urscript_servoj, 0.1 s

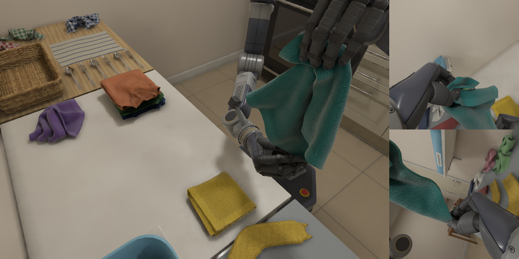R joints -46 31 1 53 121 -42 -11, 390 327 979, -46 80 37, 85 53 -7, 0, tips 16 38 125, 22 50 126, 4 46 125, -13 47 121, -28 49 110. L joints 70 88 -30 115 74 -101 33, 433 310 1232, 36 0 -93, -93 -2 -36, 1, tips 18 -42 122, 21 -59 127, 2 -56 126, -12 -50 122, -27 -50 109. Torso joints 559. Base. Camera 743 524 1415, -33 -62 -71, -88 47 0
servoj([-0.8091, 0.5387, 0.0113, 0.9205, 2.1092, -0.7247, -0.1996]) # right
rq_move(255) # right
set_thumb([0.016, 0.038, 0.125]) # right
set_index([0.022, 0.050, 0.126]) # right
set_middle([0.004, 0.046, 0.125]) # right
set_ring([-0.013, 0.047, 0.121]) # right
set_little([-0.028, 0.049, 0.110]) # right
servoj([1.2202, 1.5427, -0.5206, 2.0077, 1.2975, -1.7584, 0.5800]) # left
rq_move(253) # left
set_thumb([0.018, -0.042, 0.122]) # left
set_index([0.021, -0.059, 0.127]) # left
set_middle([0.002, -0.056, 0.126]) # left
set_ring([-0.012, -0.050, 0.122]) # left
set_little([-0.027, -0.050, 0.109]) # left
set_torso([0.559])
set_base([0.000, 0.000, 0.0000])

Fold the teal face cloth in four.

servoj([-0.8083, 0.5382, 0.0111, 0.9212, 2.1087, -0.7251, -0.1987]) # right
set_thumb([0.021, 0.083, 0.097]) # right
set_index([0.018, 0.022, 0.111]) # right
set_middle([0.005, 0.034, 0.117]) # right
set_little([-0.027, 0.050, 0.110]) # right
servoj([1.2193, 1.5441, -0.5213, 2.0083, 1.2962, -1.7586, 0.5822]) # left
rq_move(255) # left
set_thumb([0.021, -0.079, 0.099]) # left
set_index([0.019, -0.030, 0.113]) # left
set_middle([0.005, -0.042, 0.119]) # left
set_ring([-0.012, -0.048, 0.121]) # left
set_base([-0.006, -0.001, 0.1164])
